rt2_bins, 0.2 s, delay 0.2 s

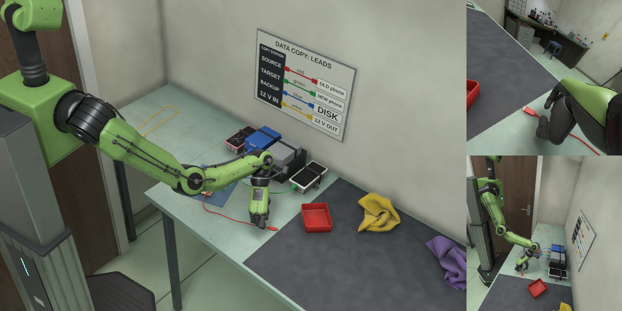R 397 -541 21, 5 -15 -99, -95 -30 0, 8, tips 17 31 107, 18 64 108, 7 43 74, -10 40 66. Base. Camera -639 -1074 1305, 64 41 -65, 55 -84 1

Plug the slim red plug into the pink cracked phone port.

0 128 127 126 128 128 128 235 128 128 128 128 128 128 128 128 128 128 128 128 128 128 128
